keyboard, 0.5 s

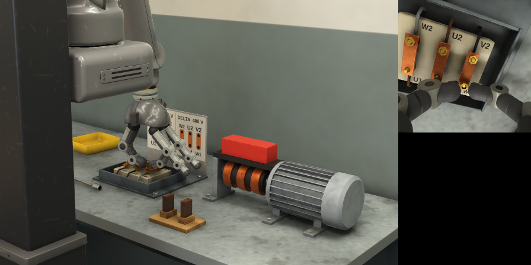R -125 519 1610, 3 100 -1, 90 -3 -43, 9, tips 0 -17 158, 30 123 159, 0 15 160, -30 122 159. Base. Camera 573, 0 26 97, 100 -1 0

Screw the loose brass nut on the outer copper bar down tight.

> r1 q60 index 0 1 -1 ring 0 1 -1
